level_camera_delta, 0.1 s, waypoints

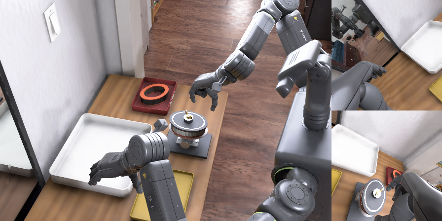R 115 902 995, 0 100 0, -82 0 57, 40, tips 15 9 125, 15 84 126, 6 43 74, -10 40 66, -22 39 60. L -133 840 622, 0 100 0, 91 0 -42, 96, tips 15 12 123, 21 -106 124, 4 -106 125, -13 -107 122, -28 -104 102. Base. Camera 1153, -1 68 73, 100 1 0

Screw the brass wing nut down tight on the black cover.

done
